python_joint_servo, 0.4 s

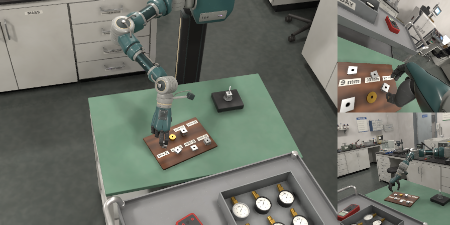R joints 93 58 -103 85 61 -57 60, 654 -348 872, 0 1 -100, 93 -37 0, 42, tips 14 19 124, 24 75 125, 7 75 125, -10 40 66, -22 39 59. Torso joints 620. Base. Camera 1763 -693 2351, -63 20 -75, 25 97 5
arm.servo_j([1.616, 1.013, -1.791, 1.476, 1.057, -0.992, 1.050])
arm.gripper.move(0.042)
arm.move_thumb(0.014, 0.019, 0.124)
arm.move_index(0.024, 0.075, 0.125)
arm.move_middle(0.007, 0.075, 0.125)
arm.move_ring(-0.010, 0.040, 0.066)
arm.move_little(-0.022, 0.039, 0.059)
torso.move(0.620)
base.move(0.000, 0.000, 0.000)

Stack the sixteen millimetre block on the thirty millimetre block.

arm.servo_j([1.551, 0.999, -1.795, 1.454, 1.011, -0.939, 1.088])
arm.move_thumb(0.015, 0.019, 0.124)
arm.move_little(-0.021, 0.039, 0.059)
